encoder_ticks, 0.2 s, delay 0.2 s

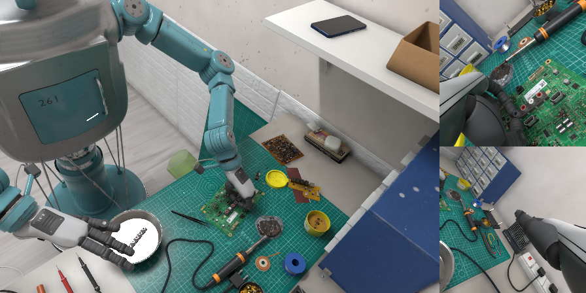R joints 47 35 -29 122 40 -77 18, 546 -142 913, 23 13 -97, 83 48 26, 30, tips 55 104 74, 27 145 95, 5 153 102. L joints 56 45 -63 96 26 -65 63, 584 265 724, 0 0 -100, -98 -18 0, 2, tips 18 -34 106, 20 -57 108, 7 -45 63. Torso joints 218. Camera 852 -150 1500, -45 50 -74, 67 74 9
2585,2443,1718,3439,2506,1169,2258,30,55,104,74,27,145,95,5,153,102,2682,2562,1335,3137,2344,1307,2768,2,18,-34,106,20,-57,108,7,-45,63,218

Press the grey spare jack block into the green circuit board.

2586,2443,1719,3439,2507,1168,2258,30,55,104,74,27,145,95,5,153,102,2685,2566,1337,3148,2350,1295,2766,0,20,-41,103,20,-49,104,7,-45,63,218
